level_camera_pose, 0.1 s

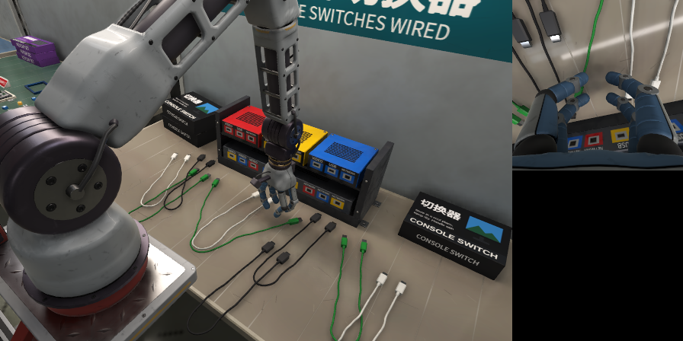R 72 625 675, 0 100 0, -63 0 78, 24, tips 18 -20 147, 18 20 146, -18 21 147, -18 -21 146. Base. Camera 1481, 1 59 80, 100 -2 0
R518656419500600500437500578024t500500500i500500500m500500500r500500500 B500500500

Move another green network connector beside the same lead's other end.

R508656426500600500429500570024m500501500
